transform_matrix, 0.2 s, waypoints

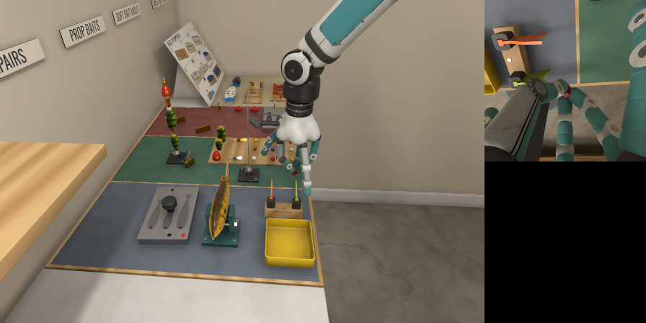R 562 -79 87, 0 1 -100, -57 -82 0, 4, tips 0 -9 147, 94 -31 142, 6 9 147, -6 9 147, -94 -31 142. Base. Camera 368 517 529, 41 -72 -56, -88 -48 -3
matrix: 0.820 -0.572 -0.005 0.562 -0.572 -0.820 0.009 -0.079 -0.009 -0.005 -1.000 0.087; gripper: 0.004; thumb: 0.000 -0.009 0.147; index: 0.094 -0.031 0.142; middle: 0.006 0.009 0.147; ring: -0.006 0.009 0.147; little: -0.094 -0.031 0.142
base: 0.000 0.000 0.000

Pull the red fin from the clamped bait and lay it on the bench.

matrix: 0.884 -0.468 -0.007 0.571 -0.467 -0.884 0.008 -0.114 -0.010 -0.004 -1.000 0.054; gripper: 0.000; thumb: 0.000 -0.005 0.145; index: 0.101 -0.033 0.138; middle: 0.004 0.006 0.145; ring: -0.004 0.006 0.145; little: -0.101 -0.033 0.138
